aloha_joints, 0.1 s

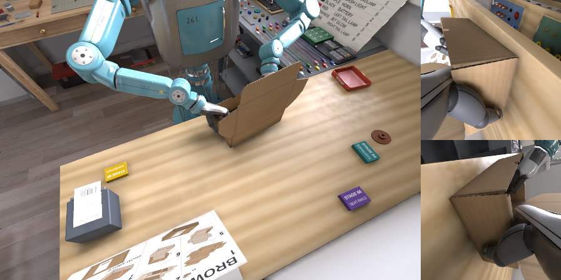R joints 76 43 -93 103 48 -27 -29, 552 -96 769, 60 0 -80, -3 100 -2, 4, tips 15 42 122, 20 60 123, 4 61 124. L joints 48 46 -70 117 9 -47 -14, 520 136 763, 71 22 -66, -21 97 10, 6, tips 16 -37 123, 21 -58 124, 4 -58 125. Torso joints 225. Base. Camera 927 -276 1369, -51 18 -84, 39 92 -4
[0.841, 0.803, -1.223, 2.050, 0.162, -0.821, -0.242, 0.06, 0.016, -0.037, 0.123, 0.021, -0.058, 0.124, 0.004, -0.058, 0.125, 1.327, 0.753, -1.621, 1.797, 0.842, -0.472, -0.503, 0.04, 0.015, 0.042, 0.122, 0.020, 0.060, 0.123, 0.004, 0.061, 0.124, 0.225, 0.000, 0.000, 0.000]

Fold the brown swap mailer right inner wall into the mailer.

[0.807, 0.796, -1.221, 2.040, 0.083, -0.809, -0.229, 0.00, 0.016, -0.044, 0.121, 0.021, -0.054, 0.123, 0.004, -0.056, 0.124, 1.328, 0.745, -1.623, 1.798, 0.844, -0.475, -0.502, 0.00, 0.020, 0.071, 0.106, 0.020, 0.047, 0.118, 0.004, 0.051, 0.119, 0.225, 0.000, 0.000, 0.000]
